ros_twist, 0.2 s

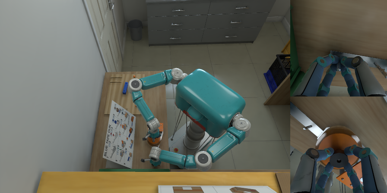R 413 -116 86, -1 -1 -100, -70 -71 1, 31, tips 0 -22 124, 24 0 123, 0 23 123, -22 0 123. L 523 21 24, 0 0 -100, 20 -98 0, 1, tips 0 8 123, 8 0 123, 0 -6 123, -6 0 123. Camera 773 310 1476, -33 -44 -83, -75 66 -5

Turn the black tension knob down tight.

right_twist: {linear: {x: 0.003, y: -0.001, z: 0.001}, angular: {x: 0.00, y: 0.00, z: -1.48}}
right_gripper: {position: 0.016}
right_thumb: {thumb_x: 0.000, thumb_y: -0.019, thumb_z: 0.000}
right_index: {index_x: -0.008, index_y: 0.000, index_z: 0.000}
right_middle: {middle_x: 0.000, middle_y: 0.017, middle_z: -0.004}
right_ring: {ring_x: 0.011, ring_y: 0.000, ring_z: 0.000}
left_twist: {linear: {x: 0.000, y: 0.000, z: 0.000}, angular: {x: 0.00, y: 0.00, z: 0.00}}
left_gripper: {position: 0.000}
left_thumb: {thumb_x: 0.000, thumb_y: 0.000, thumb_z: 0.000}
left_index: {index_x: 0.000, index_y: 0.000, index_z: 0.000}
left_middle: {middle_x: 0.000, middle_y: 0.000, middle_z: 0.000}
left_ring: {ring_x: 0.000, ring_y: 0.000, ring_z: 0.000}
